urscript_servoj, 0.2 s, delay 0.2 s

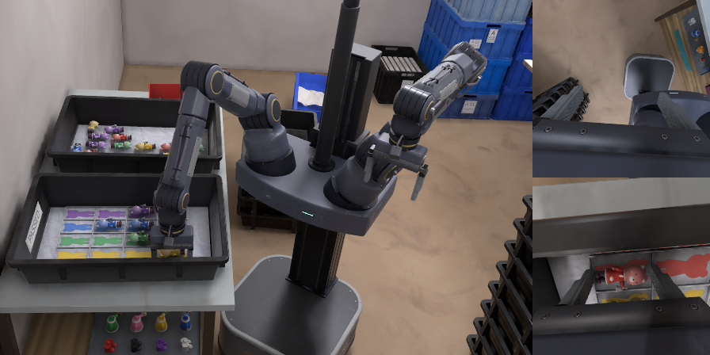R joints -8 54 -12 89 -13 35 -25, 539 -171 26, 7 5 -100, 60 -80 0, 81. L joints -17 -13 -11 103 -22 91 6, 301 301 375, 0 0 -100, 0 -100 0, 110. Torso joints 518. Base. Camera 1458 532 1184, -73 -35 -59, -50 86 9
servoj([-0.1466, 0.9384, -0.2059, 1.5521, -0.2340, 0.6105, -0.4389]) # right
rq_move(67) # right
servoj([-0.2984, -0.2224, -0.1919, 1.8027, -0.3900, 1.5965, 0.1096]) # left
rq_move(0) # left
set_torso([0.518])
set_base([0.000, 0.000, 0.0000])

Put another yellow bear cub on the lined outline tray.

servoj([-0.1575, 0.9045, -0.2053, 1.5596, -0.2336, 0.6389, -0.4377]) # right
rq_move(65) # right
set_base([0.000, 0.000, 0.0002])
